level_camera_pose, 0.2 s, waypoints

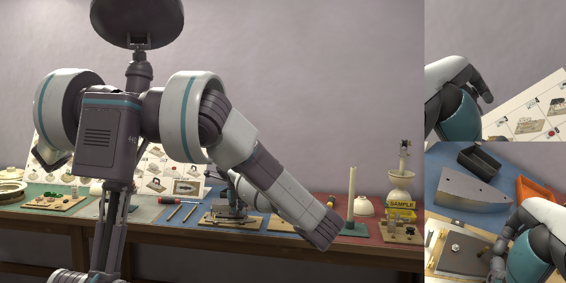R 101 640 1698, -1 100 -1, 47 1 88, 0, tips 24 45 133, 28 70 136, 8 54 88. L -215 334 2042, 9 93 35, -23 36 -90, 39, tips 22 -17 145, 22 -99 147, 9 -54 92. Base. Camera 677, 0 20 98, 100 0 0
R525660674499600499547501588000t500500500i500500500m500500500 L446584761509593535477536410039t500500500i500500500m500500500 B500500500

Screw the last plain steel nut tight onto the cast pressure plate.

R525660674501600499551500586000t500499500 Lt500500501i500501500
